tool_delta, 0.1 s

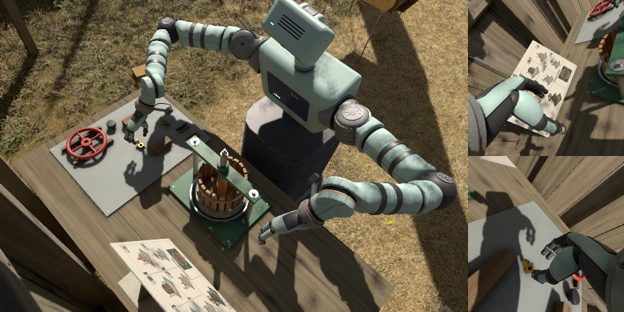R -261 983 715, 0 100 0, -69 0 -72, 33, tips 13 17 104, 18 62 105, 3 63 105. L 172 783 296, 0 100 0, 95 0 31, 66, tips 13 0 105, 17 -79 106, 4 -79 105. Base. Camera 1042, 7 83 55, 100 -8 0

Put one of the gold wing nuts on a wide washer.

R499500504500500500501t500500500m500500500 L500500500t500500500i500500500m500500500 B500500500
